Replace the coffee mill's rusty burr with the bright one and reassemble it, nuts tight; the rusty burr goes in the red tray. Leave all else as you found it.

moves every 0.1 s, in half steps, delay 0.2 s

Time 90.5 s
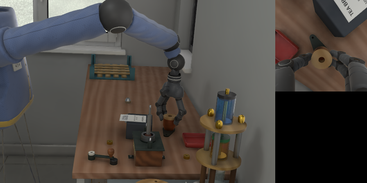C518 R547664675499600501430499571054t500461676i515538678m485537678e484540593

R498476501m500508500
R498458501
R498444501i500503500
R497450503
R497466503
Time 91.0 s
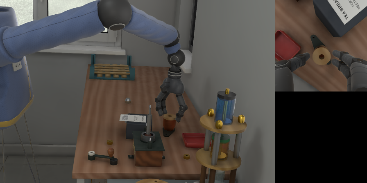C518 R547656675499600501430499571070t500453676i515545678m485546678e482536593

R498484501
hold
hold
hold
R493492495500498500500t500504500i500496500m500496500
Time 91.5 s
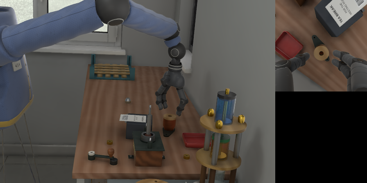C518 R547651675499600501430499571071t500452676i515546678m485546678e481534593

R486486483500494500500t500512500i500488500m500488500e491488486
R474478467500490500500
R463468453500486500500t500512500i500488500m500488500
R454460439500480500500t500511500i500489500m500488500
R449456431498478501500t500503500i500498500m500498500
